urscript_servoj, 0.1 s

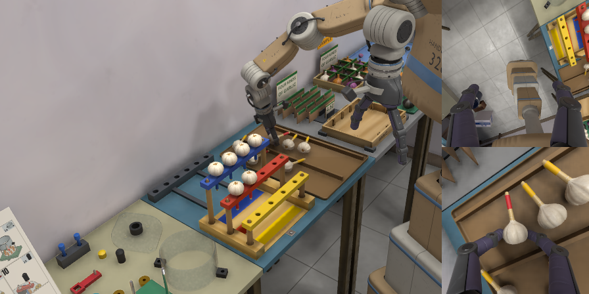R joints 65 47 -117 43 -62 11 11, 283 -582 29, -27 -14 -95, 10 98 -17, 35, tips 0 -27 146, 0 25 146. L joints 133 0 -116 81 -73 46 -102, 399 92 430, 0 0 -100, 0 -100 0, 126, tips 0 75 146, 0 -74 147. Torso joints 635. Base. Camera 989 771 994, -29 -79 -54, -91 40 -8
servoj([1.1364, 0.8137, -2.0343, 0.7487, -1.0798, 0.1864, 0.1869]) # right
rq_move(183) # right
set_thumb([0.000, -0.027, 0.146]) # right
set_index([0.000, 0.025, 0.146]) # right
servoj([2.3155, 0.0021, -2.0231, 1.4095, -1.2658, 0.7994, -1.7829]) # left
rq_move(0) # left
set_thumb([0.000, 0.075, 0.146]) # left
set_index([0.000, -0.074, 0.147]) # left
set_torso([0.635])
set_base([0.000, 0.000, 0.0000])

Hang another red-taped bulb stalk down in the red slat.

servoj([1.1488, 0.8254, -2.0300, 0.7705, -1.0902, 0.1766, 0.1894]) # right
rq_move(213) # right
set_thumb([0.000, -0.016, 0.143]) # right
set_index([0.000, 0.010, 0.141]) # right
set_base([0.000, 0.000, -0.0003])
